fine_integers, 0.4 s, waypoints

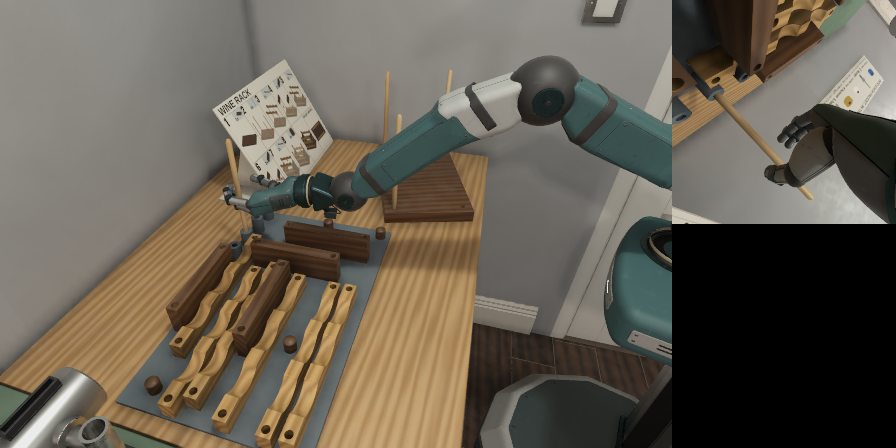R 836 275 939, 97 -25 0, 25 96 -14, 40, tips 15 20 124, 21 74 125, 4 75 125. Base. Camera 236 790 1403, 47 -65 -60, -83 -56 -3
83621,27504,93876,902,15767,-3146,3959,1486,1966,12430,2114,7387,12528,430,7462,12483,0,0,0

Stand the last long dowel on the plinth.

85717,27612,93727,936,15769,-3179,3983,1499,1943,12432,2112,7393,12525,432,7468,12479,8,0,1
